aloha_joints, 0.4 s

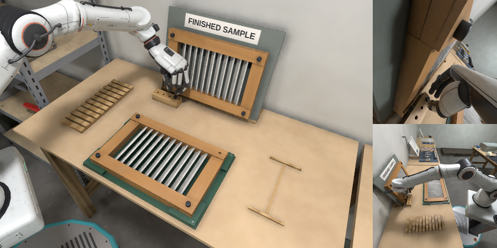R joints -23 55 57 -64 83 68, 781 167 86, -9 -6 -99, 56 -83 -1, 16, tips 21 48 177, 34 84 178, 9 85 178, -14 57 94, -31 55 85. Torso joints 533. Base. Camera 335 -557 736, 40 57 -71, 82 -58 0
[-0.404, 0.964, 1.003, -1.113, 1.452, 1.184, 0.11, 0.021, 0.048, 0.177, 0.034, 0.084, 0.178, 0.009, 0.085, 0.178, -0.014, 0.057, 0.094, -0.031, 0.055, 0.085, 0.533, 0.000, 0.000, 0.000]

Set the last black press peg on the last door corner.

[-0.402, 0.966, 1.006, -1.112, 1.445, 1.189, 0.11, 0.021, 0.048, 0.177, 0.034, 0.084, 0.178, 0.009, 0.085, 0.178, -0.014, 0.057, 0.094, -0.030, 0.055, 0.085, 0.533, 0.000, 0.000, 0.000]
